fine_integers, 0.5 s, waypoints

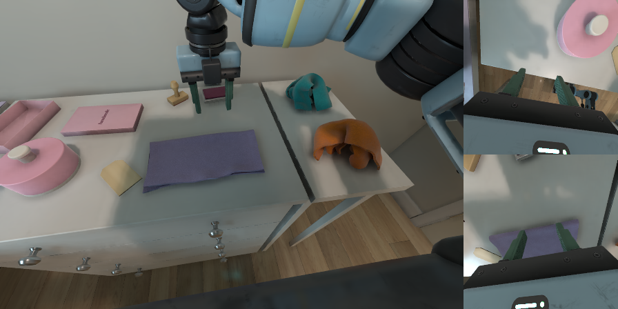R 572 -12 903, 0 1 -100, 6 -100 -1, 60. L 379 443 917, 17 2 -98, 0 -100 -1, 60. Base. Head -8 52. Camera 236 -8 1146, 61 -9 -79, -14 -99 0
57223,-1236,90341,-31347,-924,-22,5959,37874,44345,91747,-31144,-51,-2731,6011,0,0,0,-1386,9096

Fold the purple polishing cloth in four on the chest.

57001,-1383,90474,-31280,-1001,-59,5959,37707,44092,91949,-31159,-151,-2776,6011,-7672,-5074,1,-1395,9096
